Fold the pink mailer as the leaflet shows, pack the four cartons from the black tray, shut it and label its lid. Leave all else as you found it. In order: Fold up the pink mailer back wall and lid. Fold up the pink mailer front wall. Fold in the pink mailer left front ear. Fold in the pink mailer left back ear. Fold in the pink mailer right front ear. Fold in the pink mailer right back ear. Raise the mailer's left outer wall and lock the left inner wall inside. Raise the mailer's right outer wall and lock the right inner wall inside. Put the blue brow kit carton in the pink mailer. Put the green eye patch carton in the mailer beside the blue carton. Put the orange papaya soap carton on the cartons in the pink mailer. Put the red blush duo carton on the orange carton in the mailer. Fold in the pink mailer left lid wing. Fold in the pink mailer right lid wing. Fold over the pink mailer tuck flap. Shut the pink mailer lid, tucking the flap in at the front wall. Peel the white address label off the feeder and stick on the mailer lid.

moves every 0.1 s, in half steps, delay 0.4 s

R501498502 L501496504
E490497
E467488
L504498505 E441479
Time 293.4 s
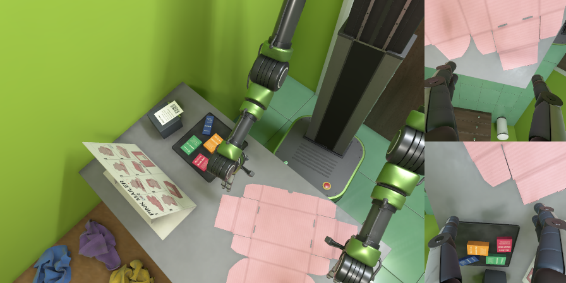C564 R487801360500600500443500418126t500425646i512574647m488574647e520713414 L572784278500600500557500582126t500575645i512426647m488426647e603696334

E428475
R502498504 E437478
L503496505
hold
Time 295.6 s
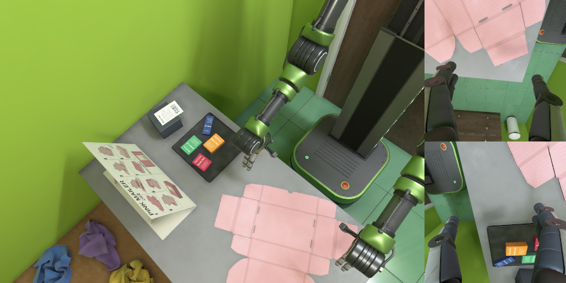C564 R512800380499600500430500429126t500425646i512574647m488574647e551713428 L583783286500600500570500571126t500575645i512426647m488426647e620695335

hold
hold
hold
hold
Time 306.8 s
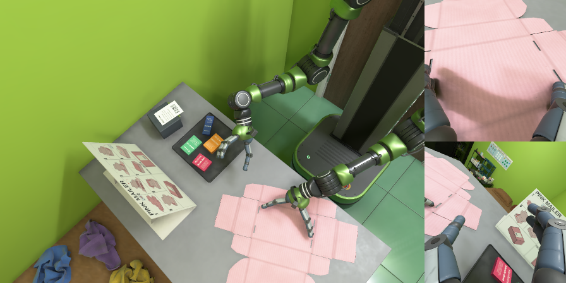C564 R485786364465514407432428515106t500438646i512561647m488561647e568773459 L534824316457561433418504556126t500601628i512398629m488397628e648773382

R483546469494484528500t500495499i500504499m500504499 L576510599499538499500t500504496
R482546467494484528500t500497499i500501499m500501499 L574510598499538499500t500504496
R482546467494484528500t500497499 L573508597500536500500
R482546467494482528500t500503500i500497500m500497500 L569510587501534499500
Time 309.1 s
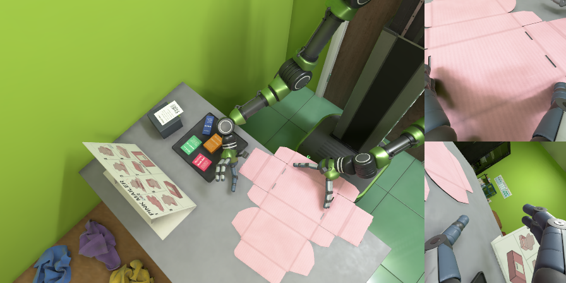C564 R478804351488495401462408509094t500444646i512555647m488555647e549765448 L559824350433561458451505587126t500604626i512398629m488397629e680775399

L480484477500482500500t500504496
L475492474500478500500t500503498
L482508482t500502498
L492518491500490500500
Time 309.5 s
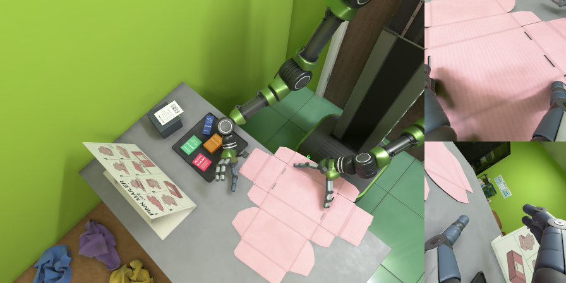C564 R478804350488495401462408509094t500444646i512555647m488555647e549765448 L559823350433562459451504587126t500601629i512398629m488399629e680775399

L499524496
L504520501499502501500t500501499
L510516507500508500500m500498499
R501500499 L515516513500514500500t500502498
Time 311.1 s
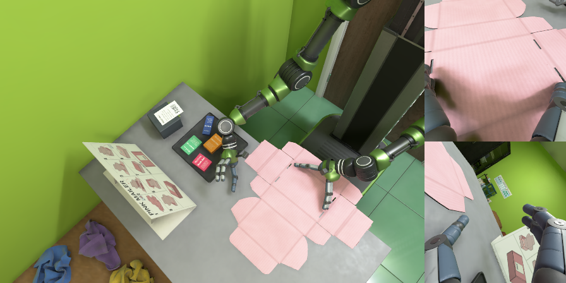C564 R478804350488495401462408509094t500444646i512555647m488555647e549765448 L559824350431561461454505589126t500605625i512398629m488398629e679775399

R503504483 L508508506477500522500
R503506480500496500500 L508506506473498524500t500501499m500499499
R503506480 L508506506472500525500m500498498
R506506480 L507508507472500522500m500497498
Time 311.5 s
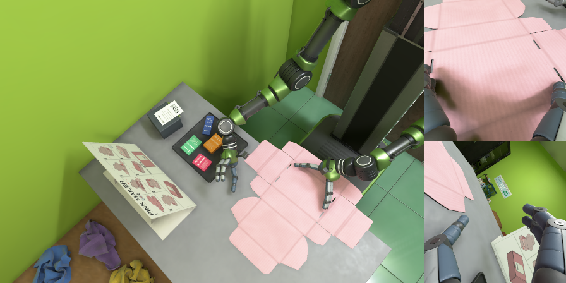C564 R478805350488495401462408509094t500444646i512555647m488555647e549764447 L559824350429558460454505589126t500602627i512398629m488399629e680775399

R514502475 L507508504477500517500m500497498
R526502472 Lm500497498
R534500466
R537500466 L504510501497500500500
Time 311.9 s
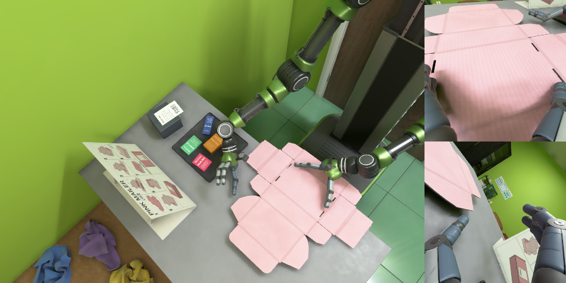C564 R478806346490495401461408509094t500444646i512555647m488555647e547763445 L559823351422541453453510587126t500603627i512398629m488399629e684774401

R538500465 L506518500507500501500
R538496468500496503500 L507524501517502506500m500501500
R537484480497486508500 L507524501516502504500
R533470493493474516500
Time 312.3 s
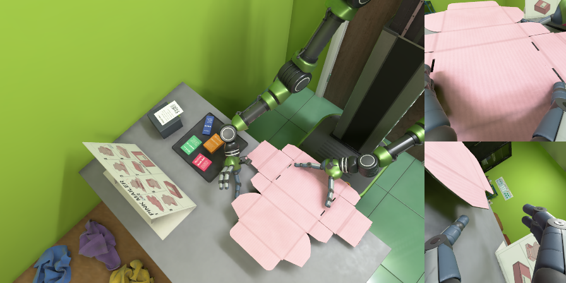C564 R483806341490495401461408509094t500444646i512555647m488555647e549763443 L559823351420535451452512587126t500603627i512398629m488396628e685774401

R531458503490464521500 L507522504506500500500
R531454509490458524500 Lm500501500
R532454513489456523500 Lm500502501
R534456517487456521500t500501499
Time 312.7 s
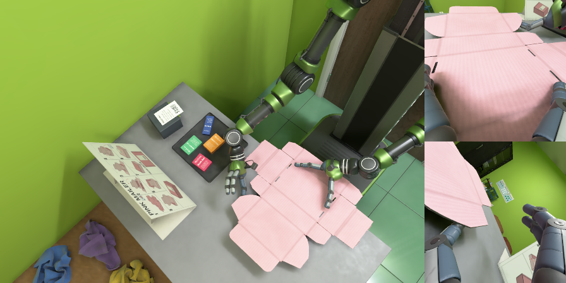C564 R488804338496493400464407508095t500443646i512555647m488555647e551764442 L559823351419536454452505588126t500603627i512398629m488397628e684774401

R537460520484456521500
R537460523484456521500
R538464524484458518500t500502500
R535462524487458515500 Lm500502501
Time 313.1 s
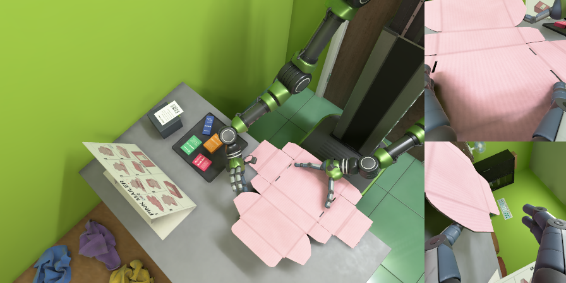C564 R494797340520488403475403507096t500442646i512555647m488555647e546761441 L559823351420536453452507587126t500603627i512398629m488397628e684774401

R534462526496458504500
R531460526509458494500t500502501
R532462527518458485500
R534464528524458482500t500502501 Lm500502501
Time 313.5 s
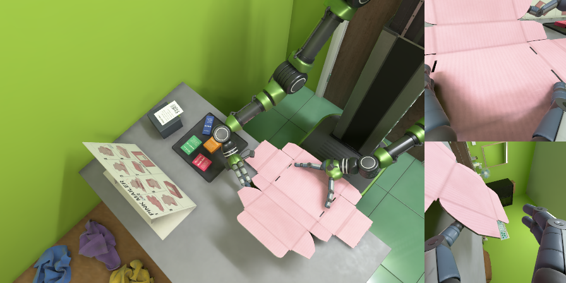C564 R500791344544484412484402510095t500442645i512555647m488555647e542758440 L559823351420536453452507587126t500603627i512398629m488397628e684774401

R535470530526458480500 Lm500503501
R539474531524460485500
R545484534510466499500
R554492537494470514500 Lm500502501
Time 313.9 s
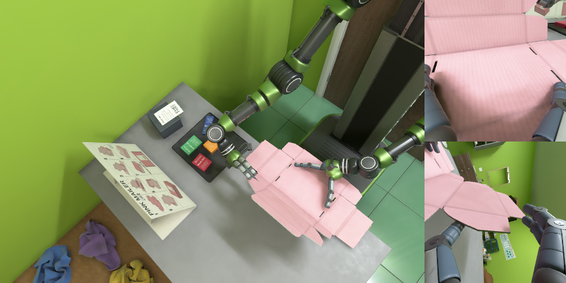C564 R505785348562486423478402500095t500443645i512555647m488555647e537753436 L559823351420536453452507587126t500603627i512398629m488397628e684774401

R561502539479474524500
R562504537472476528500
R562510537467478530500
R561516536467478530500
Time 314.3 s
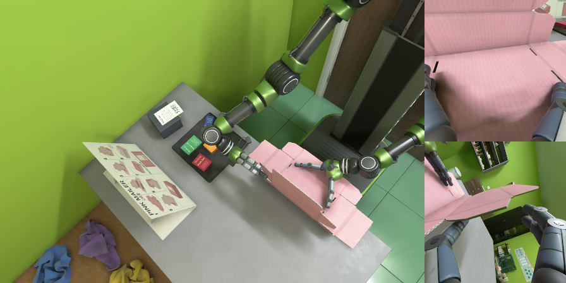C564 R512782354576490436477403488094t500444646i512555647m488555647e536752434 L560823350420537453452506587126t500604626i512398629m488398629e684774401

R562526531473478527500t500499500 Lt500499500
R563534524481480524500t500498500
R558538516490484521500 Lm500502501
R551540509496488518500t500497500 Lm500502501
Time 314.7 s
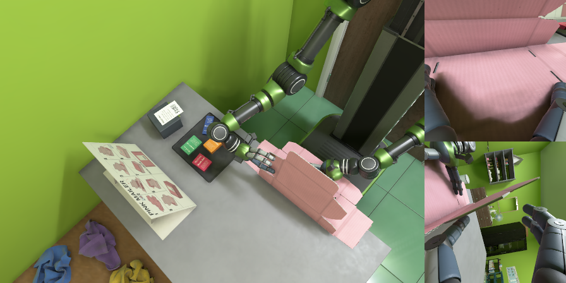C564 R522784360585494447494400502092t500446646i512555647m488555647e544759439 L560823350419537453452505587126t500603626i512398629m488398629e684774401

R545538503498488516500t500497499 Lt500501499
R537534500500490514500t500497499 Lt500502498
R525524500t500497499
Rt500497499
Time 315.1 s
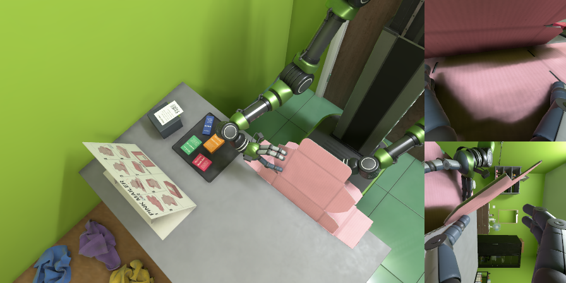C564 R531789364590501456507401511093t500445646i512555647m488555647e551764442 L559823351419537454452505588126t500602628i512398629m488397628e684774401

R506506500t500496500
Lt500502498
R503502500500500500500
hold
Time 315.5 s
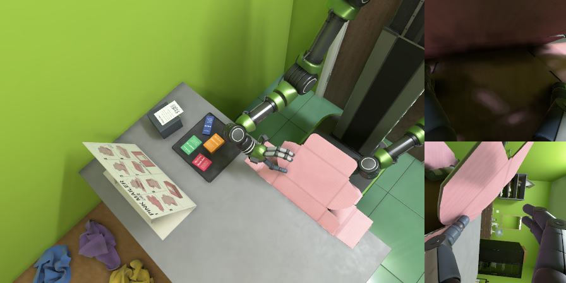C564 R536794364591507460513401512093t500445645i512555647m488555647e554765442 L559823351419537454452505588126t500602627i512398629m488397628e684774401

Rt500495499
R501502499
R490490499501504493500
R469470497502508484500
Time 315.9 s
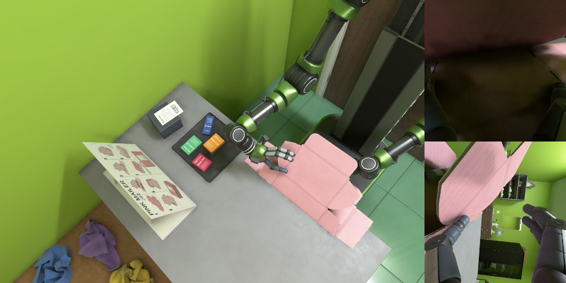C564 R536794364591507460513402512093t500445646i512555647m488555647e555765442 L559823351419537454452505588126t500603627i512398629m488398628e684774401

R446452494503514477500t500495499
R432446488506516475500
R431452481513518473500 Lm500502501
R437464476520520472500t500499500
R442476470527522473500t500501500
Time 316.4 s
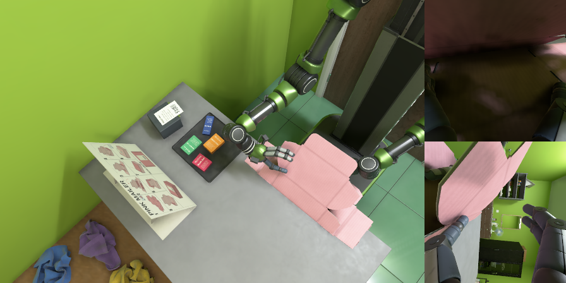C564 R534791364591504458509401511096t500441645i512555647m488555647e552764442 L560823351419537454452505588126t500603627i512398629m488398628e684774401

R444484466530522473500t500502501
R445488464531520472500t500503501
R444492463530520470500t500503501
R449496466524520476500t500503500
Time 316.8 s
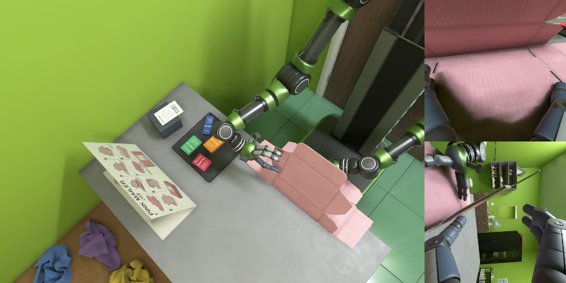C564 R523784361586494449495400504098t500439645i512555647m488555647e544759439 L560823351419537454452505588126t500603627i512398629m488398628e684774401

R458502471510522487500
R466506474497524497500 L507516507
R472508477490524504500 L508508509
R466510491493526501500t500499500 L513500510t500501499
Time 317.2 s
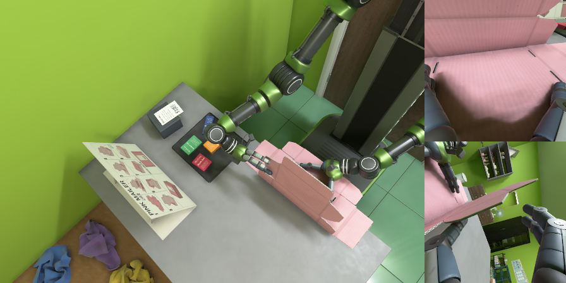C564 R514782355578490438479403489096t500442646i512555647m488555647e536751434 L560823351419537454452505588126t500603627i512398629m488398628e684774401

R449508514503532494500 L514492511
R438508536513536487500 L517484509499502501500t500491506i500510506m500510506
R435506551518536482500 L520476503493502501500t500487509i500513508m500513508
R447506552520536480500i500501500m500501500 L523472497486502500500t500487509i500513508m500513508
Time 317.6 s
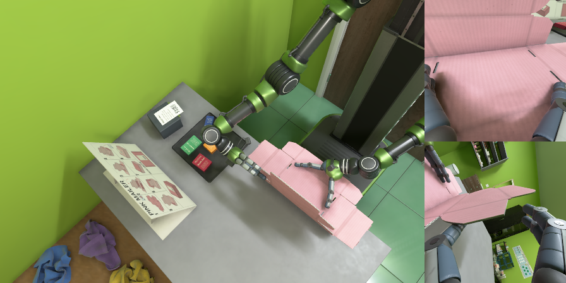C564 R508783351569488429475404492094t500444645i512555647m488555647e535751435 L560823351419537454452505588126t500603627i512398629m488398629e684774402

R466506548520534477500 L526474492482502498500t500488508i500512508m500512508
R484508544523534478500t500499500 L526478486479504498500t500488508i500513508m500512508
R498508538524532476500 L527480485477504497500t500489507i500512507m500511507
R505508537524532476500i500501500m500501500 L528482483477504497500t500490507i500511507m500511506
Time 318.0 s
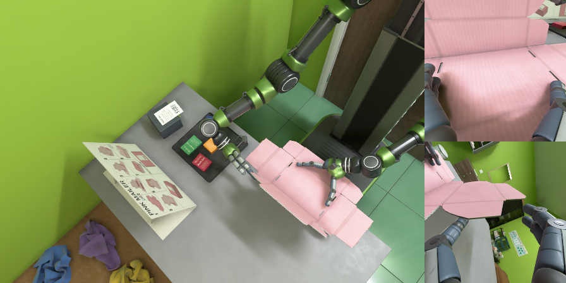C564 R497784355553489416467406491095t500443646i512555647m488555647e536755442 L562821352419536454453507588126t500594633i512407634m488408635e687773404

R513508535523532475500 L528482483477502497500t500490505i500509505m500511504
R514506537523532475500t500499500 L526482483477502497500t500489503i500509503m500511502
R515506535523532475500i500501500m500501500 L526482483477502497500t500488501i500511501m500513501
R514506534523532475500t500499500 L527484485477504497500t500489500i500512500m500512500
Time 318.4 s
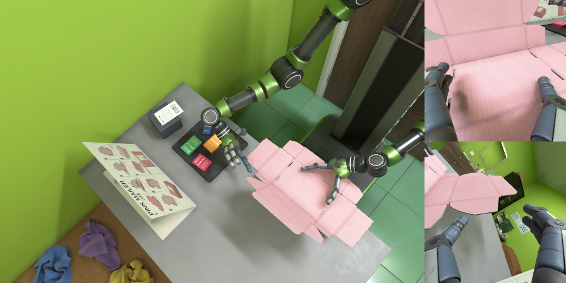C564 R494786362536495407453413487096t500443646i512556647m488556647e544762449 L566817349419532452455518588126t500581642i512421643m488421644e689772407

R514508534523530475500i500501500m500501500 L527482485477504497500t500489500i500511500m500511500
R514508534523530475500t500499500i500502500m500502500 L526482483476504496500t500489500i500511500m500511500
R515508535526530475500 L526482483476502496500t500489500i500511500m500511500
R513506530521526479500i500501500m500501500 L523486486480502497500t500490500i500511500m500511500
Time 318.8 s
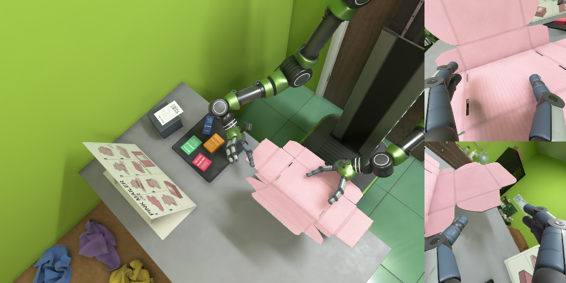C564 R495787367518504402439422486097t500442646i512556647m488556647e555768455 L570814347418527449457529585116t500567646i512433647m488436647e691771410

Lt500490500i500511500m500504500
Lt500496500i500504500m500504500
R503500503 Lt500496500i500505500m500503500
Lt500495500i500504500m500505500
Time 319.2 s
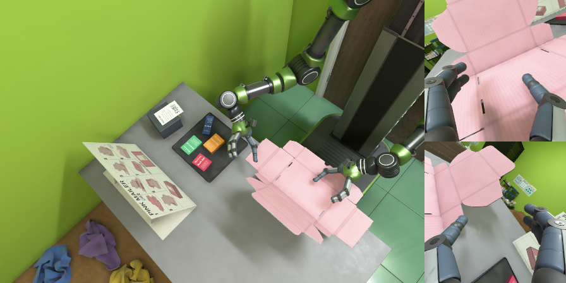C564 R497789373502516401426434487099t500441646i512558647m488558647e563772459 L574811344418522448459541582089t500554646i512446647m488449647e692770413

Lt500482498i500514499m500514499
Lt500496500i500503500m500503500
Lt500503500i500498500m500497500
Lm500493500
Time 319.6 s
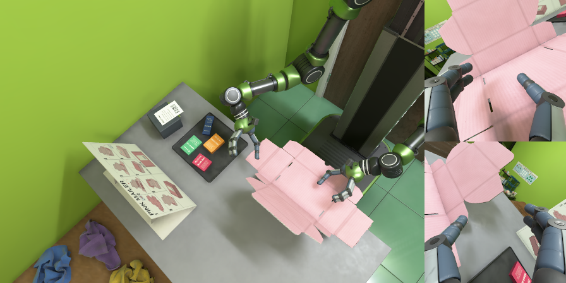C564 R497790374498520402423437489099t500441646i512558647m488558647e564772460 L575810343418521447460544580076t500547646i512454647m488454647e692770413

hold
B498500500
B489498499
B474496499
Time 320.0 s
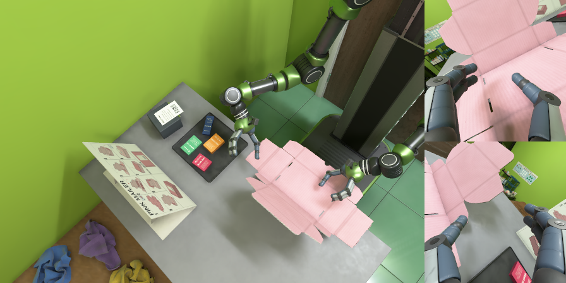C564 R497789375498520402423437489099t500441646i512558647m488558647e564772460 L575810343418521447460544580066t500542646i512458647m488458647e692770413

B461494499
B457494498
B462494498
B476496499
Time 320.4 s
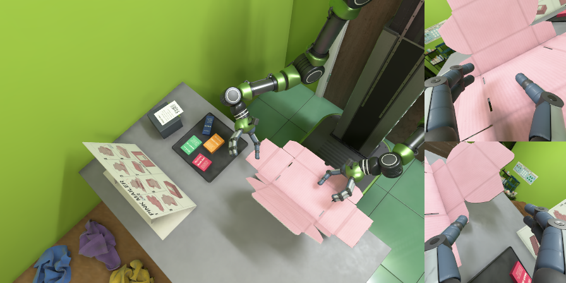C564 R498790376498520402423437488099t500441646i512558647m488558647e567772464 L576811345418521447460544580072t500545646i512456647m488455647e694770417

hold
hold
hold
hold
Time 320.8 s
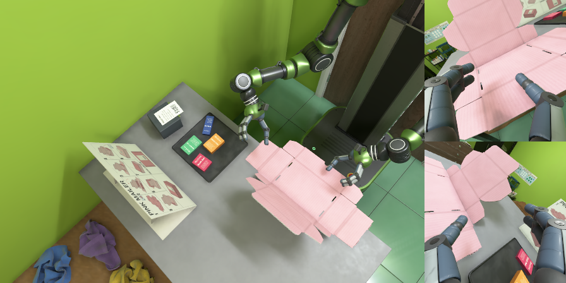C564 R510788393497519402423437490099t500441646i512558647m488558647e577772477 L588809361417520448460544580072t500545646i512456647m488455647e704770430

hold
hold
hold
hold
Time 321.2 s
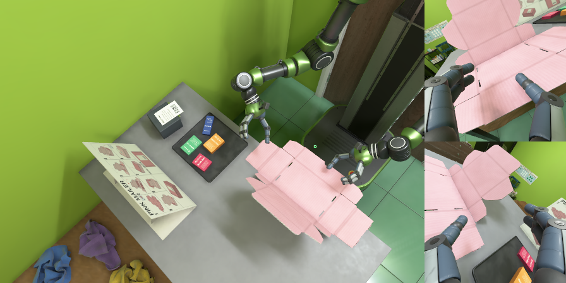C564 R508790390498520402423437489099t500441646i512558647m488558647e576772476 L586811359417521448460544581072t500545646i512456647m488455647e703770429

hold
hold
hold
hold
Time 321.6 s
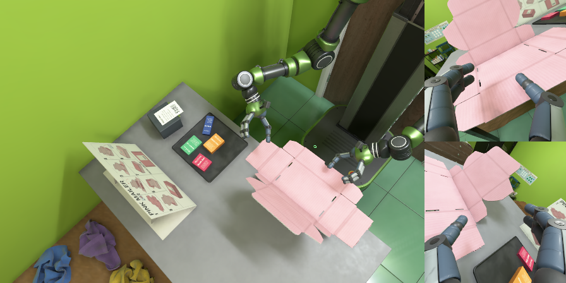C564 R509789392498520402423437489099t500441646i512558647m488558647e576772477 L587810360417521448460544580072t500545646i512456647m488455647e703770430

hold
R513504490508510492500 L511502506
R523508480516520484500 L520506511
R533512473523528477500 L530510518
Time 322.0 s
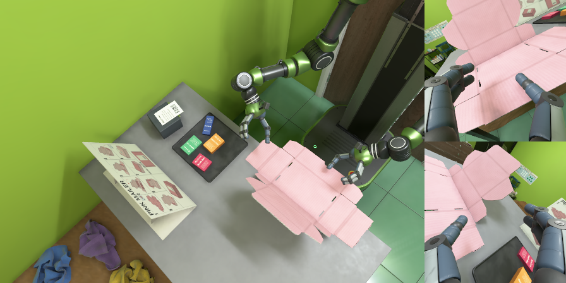C564 R508790392498520402423437489099t500441646i512558647m488558647e576772477 L587811360417521448460544580072t500545646i512456647m488455647e703770430

R538512473524532476500 L534510520
R540512472524534473500 L534510520500502500500
R538514470524534473500 L534510520
R537514469524534473500 L531514520
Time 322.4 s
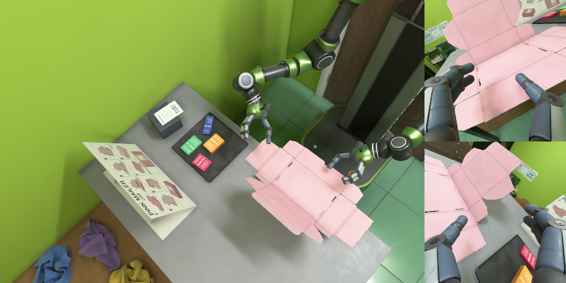C564 R510791390493525403419442491099t500441646i512558647m488558647e580773477 L588811361417521448460544580072t500545646i512456647m488455647e705769431

R535516470525534475500 L530516518
R535514470525532475500 L525520517
R535514470524532473500 L521520513
R537514469524532473500 L514522508
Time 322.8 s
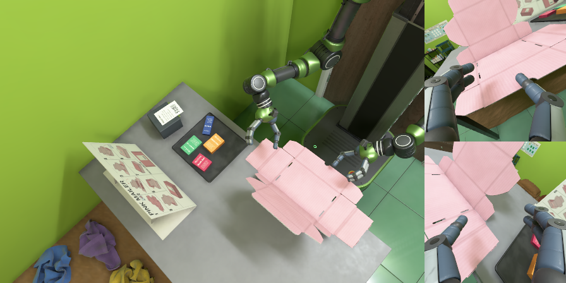C564 R516794385479542412410456501099t500441646i512558647m488558647e586774478 L594813364417521448461544581072t500545646i512456647m488455647e707767435

R537514469524534473500 L510526504
R535514467525534475500 L504528501
R535514467525534475500 L500528497
R534514469524532473500 L496526496
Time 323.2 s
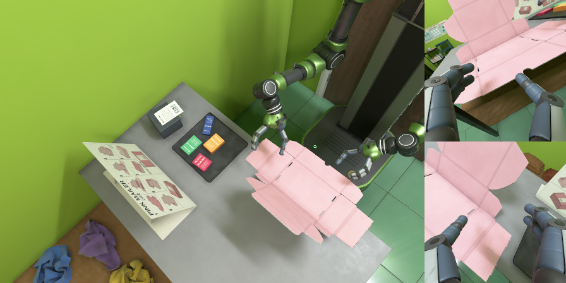C564 R521796380472556422406467511099t500441646i512558647m488558647e588775477 L597816366417521448461544581072t500545646i512456647m488455647e708766437

R534514469524532473500 L494522494
R534514469524532473500 L492516492
R534514469525534475500 L490512490
R534512469524534473500 L489508489
